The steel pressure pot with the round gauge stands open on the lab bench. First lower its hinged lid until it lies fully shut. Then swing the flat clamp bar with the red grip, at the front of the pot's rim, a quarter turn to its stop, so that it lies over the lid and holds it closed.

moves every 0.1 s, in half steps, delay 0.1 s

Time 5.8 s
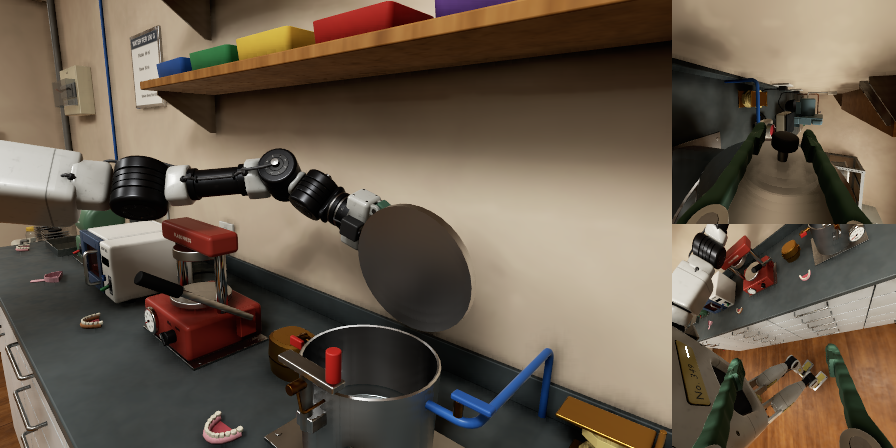C513 R385524297509574567569544442124e358505184 L546550406577532444512407464056e412528450

hold
L500500500500500500460
L497506503500500500463
hold
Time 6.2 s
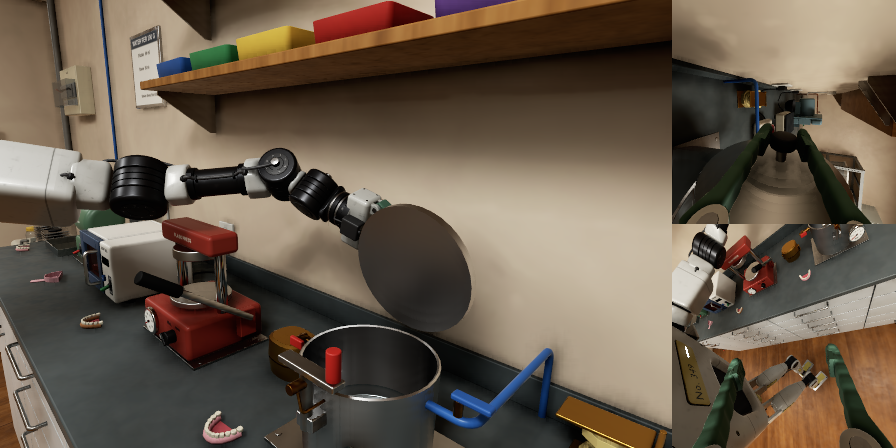C513 R385524297509574567569544442124e358505184 L547549406577531444512407464037e412528450

hold
L493504496505504497500
L484502488514510494500
L476502479521516489500
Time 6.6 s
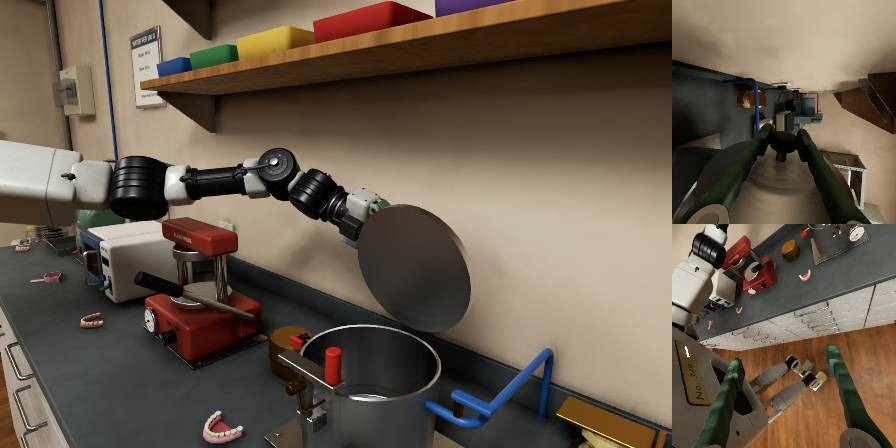C513 R385524297509574567569544442124e358505184 L546549405576532444510408461036e411528450

L472502475523520486500
L469504472526524486500
L468508469526524486500
L469510475528520490500
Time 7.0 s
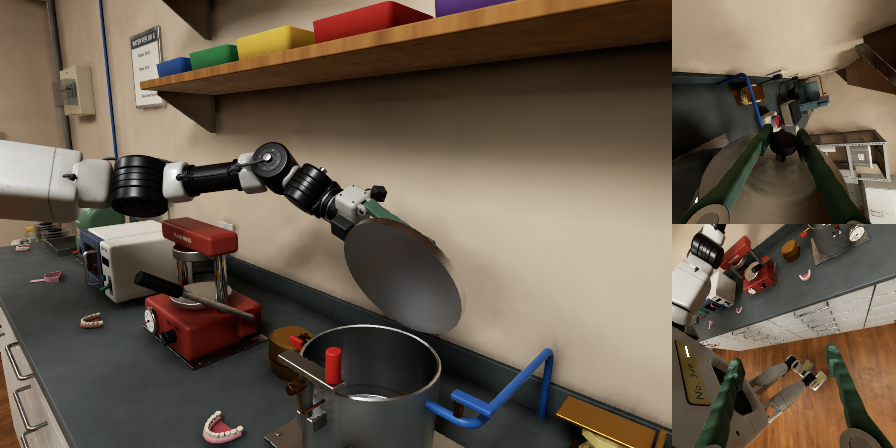C513 R385524297509574567569544442124e358505184 L541548399572534439493417445035e410528453

L469512475529518491500
L469516478529516491500
L469518478531516493500
L469522478532516494500
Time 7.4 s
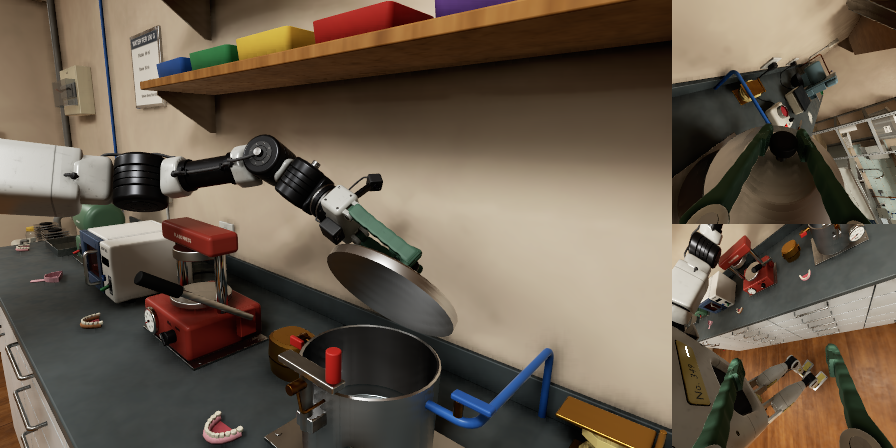C513 R385524297509574567569544442124e358505184 L535549392568541439477433430034e409526456

L470524479531516495500
L472526480531512495500
L472528483531510495500
L474530485532510497500
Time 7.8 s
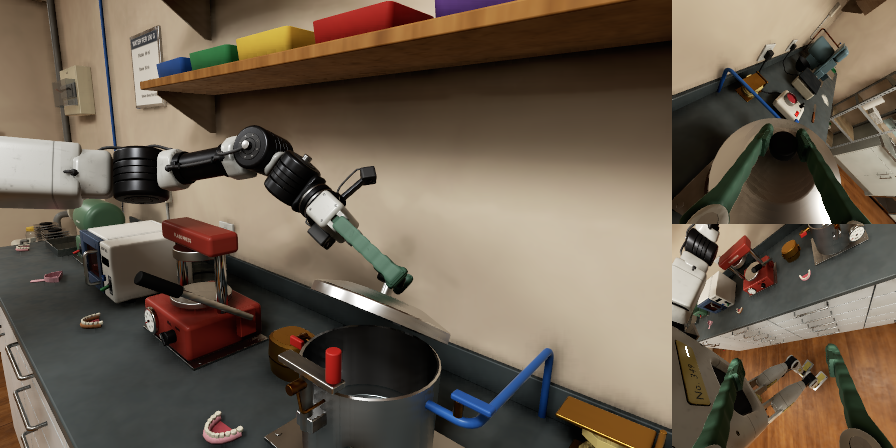C513 R385524297509574567569544442124e358505184 L529553386564552444465454418034e410522456

L475530486534508498500
L478530489532506497500
L481528494530504497500
L484524497525502499500
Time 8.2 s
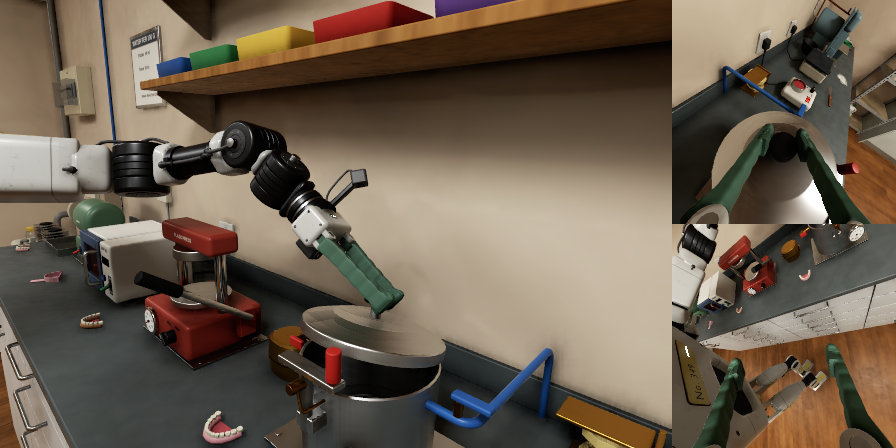C513 R385524297509574567569544442124e358505184 L525559382564562454458477412033e411519454

L486522498523500499500
L487518502518500500500
L489512503513500501500
L490508505508500500500
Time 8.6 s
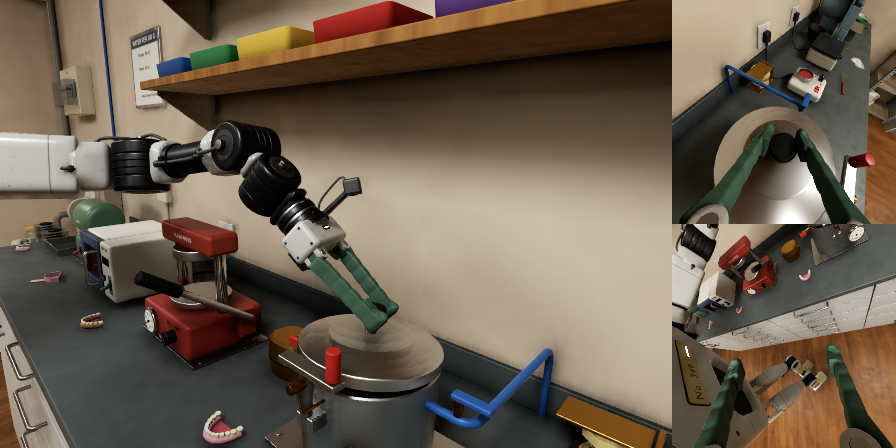C513 R386524297509574567569544442124e358505184 L523564380565567463457492410033e412517451

L492508506507500498500
L492506506
L493504507503500500500
L493504507503500500500
